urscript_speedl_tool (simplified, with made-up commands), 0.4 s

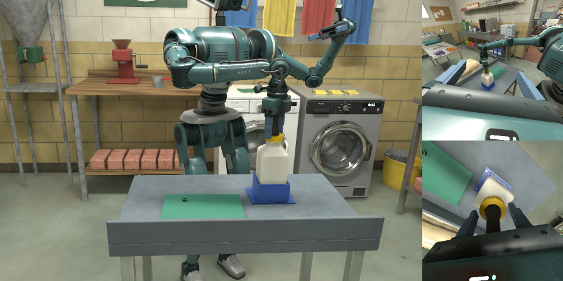R 213 333 1080, 0 100 0, 62 0 78, 67. L 450 27 1432, -69 14 -71, -66 29 70, 110. Base. Camera 567, 0 32 95, 100 -1 0

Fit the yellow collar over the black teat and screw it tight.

right: speedl(in_tool([-0.001, -0.001, -0.001, 0.00, 0.00, -1.69]), a=5)
right: rq_move(148)
left: speedl(in_tool([0.000, 0.000, 0.000, 0.00, 0.00, 0.00]), a=5)
left: rq_move(0)
set_base([0.000, 0.000, 0.000])
